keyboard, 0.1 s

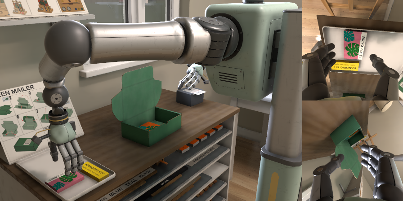R 160 430 1425, -57 47 -67, 50 -45 -74, 43, tips 0 -31 145, 23 30 147, 0 30 147, -23 30 147. L -290 522 860, 1 100 -1, -74 1 67, 90, tips 0 55 145, 23 -52 147, 0 -53 147, -23 -53 147. Base. Camera 1382, 0 34 94, 100 1 0

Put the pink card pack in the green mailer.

L> a1 f12 w1
